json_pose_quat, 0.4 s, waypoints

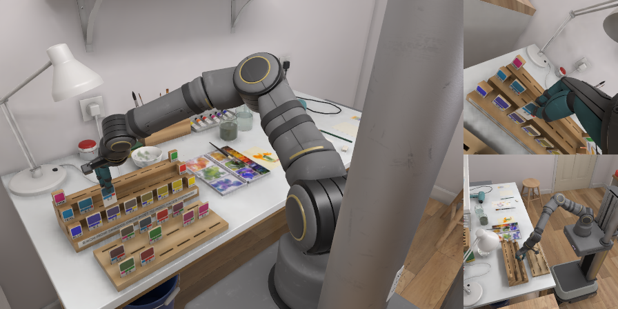R 597 128 136, -1 0 -100, 100 -1 -1, 0, tips 12 32 104, 17 43 106, 4 45 105. Base. Camera -129 366 634, 64 -59 -49, -67 -75 2
{"arm": {"position": [0.597, 0.128, 0.136], "rotation": [0.004, -0.710, -0.704, 0.003], "gripper": 0.000, "thumb": [0.012, 0.032, 0.104], "index": [0.017, 0.043, 0.106], "middle": [0.004, 0.045, 0.105]}, "base": [0.000, 0.000, 0.000]}

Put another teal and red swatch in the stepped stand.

{"arm": {"position": [0.648, 0.127, 0.123], "rotation": [0.000, -0.710, -0.704, 0.001], "thumb": [0.014, 0.043, 0.100], "index": [0.017, 0.035, 0.103], "middle": [0.003, 0.042, 0.104]}, "base": [0.000, 0.000, -0.001]}
